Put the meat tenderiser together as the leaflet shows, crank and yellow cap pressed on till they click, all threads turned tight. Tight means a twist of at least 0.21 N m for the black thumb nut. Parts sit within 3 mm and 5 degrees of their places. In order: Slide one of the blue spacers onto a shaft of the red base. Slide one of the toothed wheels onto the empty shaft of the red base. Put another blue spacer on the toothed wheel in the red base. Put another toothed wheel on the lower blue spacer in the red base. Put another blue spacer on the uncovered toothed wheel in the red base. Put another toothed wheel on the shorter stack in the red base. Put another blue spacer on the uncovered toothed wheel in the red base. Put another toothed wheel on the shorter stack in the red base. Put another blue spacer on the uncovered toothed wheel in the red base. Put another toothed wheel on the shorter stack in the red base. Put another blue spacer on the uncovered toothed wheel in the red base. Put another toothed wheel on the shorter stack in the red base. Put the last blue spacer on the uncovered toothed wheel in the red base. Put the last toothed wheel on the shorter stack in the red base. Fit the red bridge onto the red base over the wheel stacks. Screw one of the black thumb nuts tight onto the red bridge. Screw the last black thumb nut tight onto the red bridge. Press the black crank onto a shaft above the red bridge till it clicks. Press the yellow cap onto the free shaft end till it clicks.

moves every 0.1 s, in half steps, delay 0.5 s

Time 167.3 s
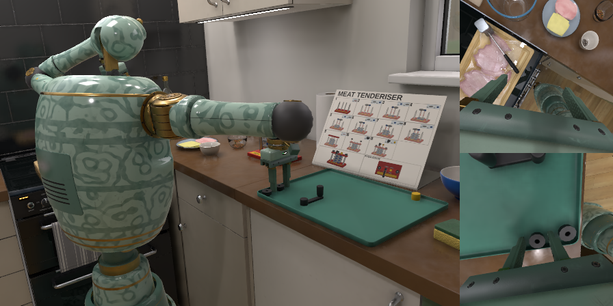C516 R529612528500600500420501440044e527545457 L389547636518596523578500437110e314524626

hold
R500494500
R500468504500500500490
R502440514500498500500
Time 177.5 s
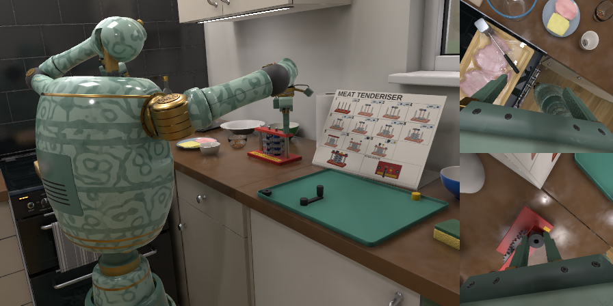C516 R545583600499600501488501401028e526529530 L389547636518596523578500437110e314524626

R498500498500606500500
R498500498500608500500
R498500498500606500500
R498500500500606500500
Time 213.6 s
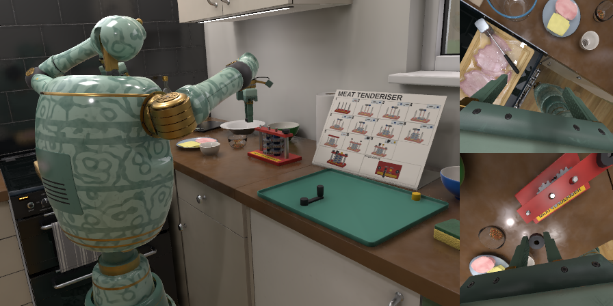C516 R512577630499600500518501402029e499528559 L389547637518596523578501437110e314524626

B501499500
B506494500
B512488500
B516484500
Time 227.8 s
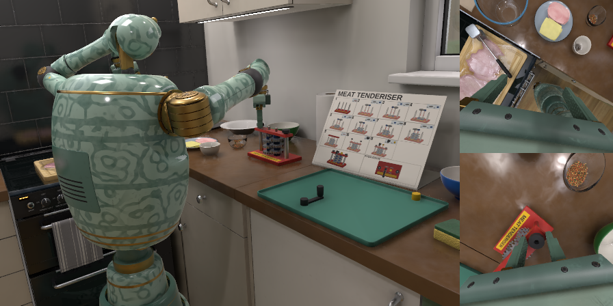C516 R523584632499600501496499600037e510533561 L400547638518596523578500437110e324524627

R502500498500388500500
R502498498500388500500
R502498498500388500500
R502500500500386500500
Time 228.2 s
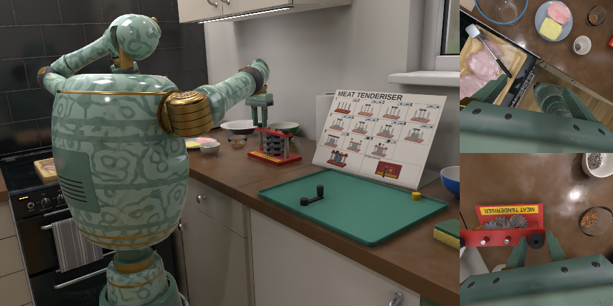C516 R523584632499600501424499564037e511532560 L400547638518596523578500437110e324524627

R502500502500388500500
R500498502502386500500
R500498500502388500500
R502498500500388500500
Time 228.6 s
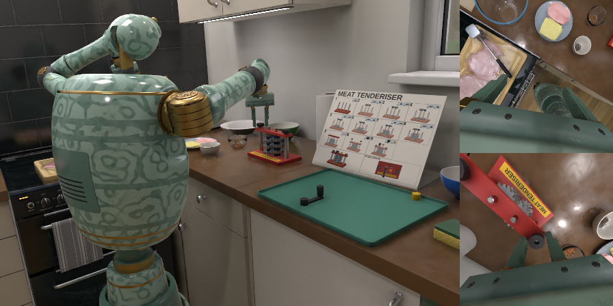C516 R524584631499600501401499487037e511532560 L400547638518596523578500437110e324524627

R500498500500412500500
R498500500500456500500
hold
hold
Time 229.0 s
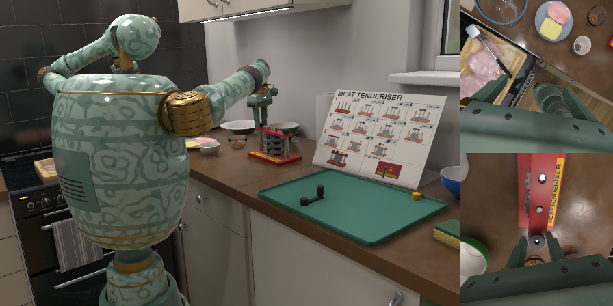C516 R524584632499600501444500417037e510532561 L400547638518596523578500437110e324524627

hold
R500498500500500500485
hold
hold
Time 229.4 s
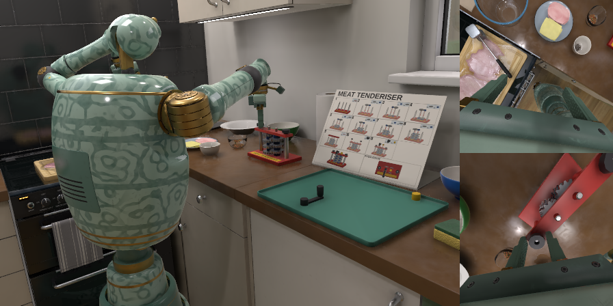C516 R524584632499600501491501400037e509531561 L400547638518596523578500437110e324524627

hold
R500498498500524500500
R500498498500566500490
R500500498500594500500
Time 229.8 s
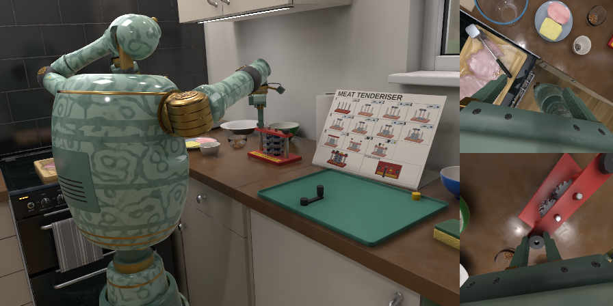C516 R524584632499600501491501400028e509532561 L400547638518596523578500437110e324524627

R498500498500602500500
R498500498498604500500e504510498
R498500498498604500500
R498500498500604500500
R498500500500604500500
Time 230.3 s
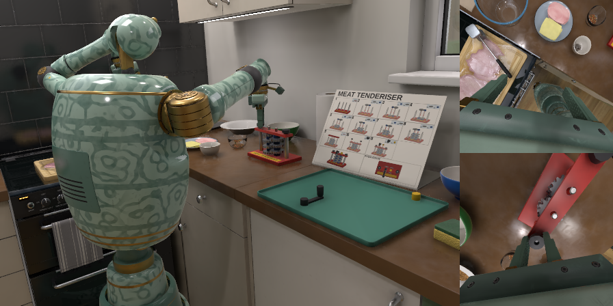C516 R524584632499600501469500405028e509531561 L400547638518596523578500437110e324524627

R498500500500604502500
R498500500500604500500
R498500500500604500500
R498500502500604502500
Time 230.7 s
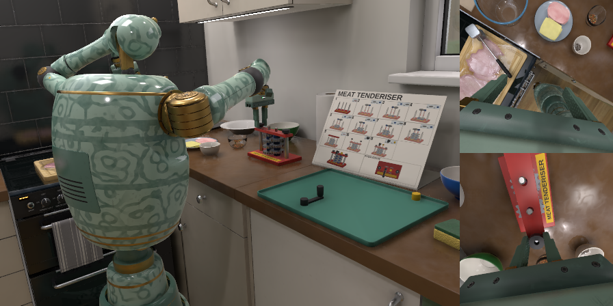C516 R524584631499600501412500453028e511533560 L400547638518596523578500437110e324524627

R498500502500604502500
R500500502500604500500
R500500502500604500500
R500500502500606500500
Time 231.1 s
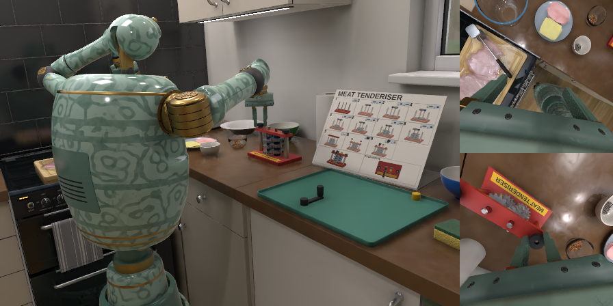C516 R523584631499600501404499528028e511533560 L400546638518596523578500437110e324524627

R500500502500604500500
R500500502500604500500
R502500502500604500500
R502500500500604502500
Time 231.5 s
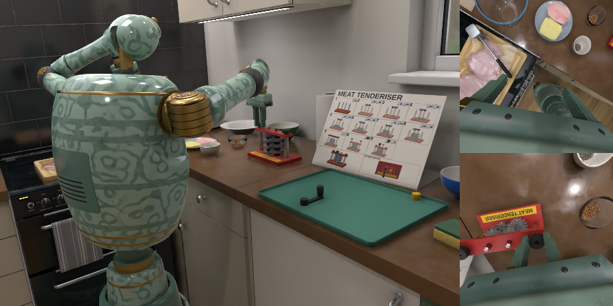C516 R523584632499600501450499587028e511533560 L400546638518596523578500437110e324524627

R502500500500604502500
R502500500500604500500
R502500500498604500500
R502500500498604500500
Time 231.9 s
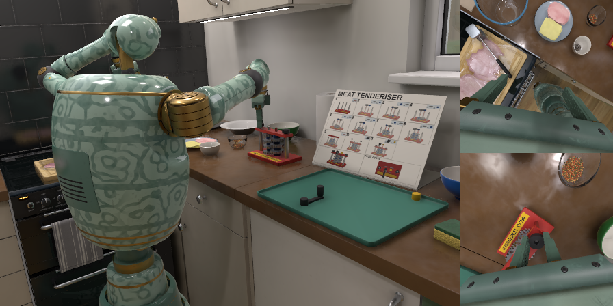C516 R523584632499600501526499596028e510534561 L400547638518596523578500437110e324524627

R502500500500604500500
R502500500500604500500
R502500500500582500500
R502500500500540500500
